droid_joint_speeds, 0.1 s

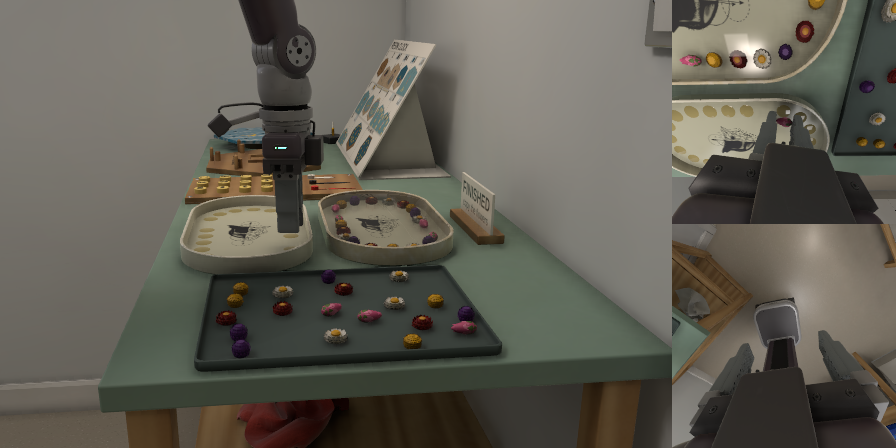R joints -17 10 23 123 0 24 16, 333 -106 234, 0 0 -100, 0 -100 0, 94. L joints 63 53 26 80 2 20 -43, 256 562 49, 1 0 -100, 36 -93 0, 23. Torso joints 819. Base. Camera 708 -193 304, -43 86 -28, 89 45 -1

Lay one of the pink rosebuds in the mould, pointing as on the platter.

[0.00, 0.00, 0.00, 0.00, 0.00, 0.00, 0.01, 0.00, 0.02, 0.02, -0.01, -0.02, 0.00, 0.01, -0.02, 0.77, 0.000, 0.000, 0.000, 0.00]
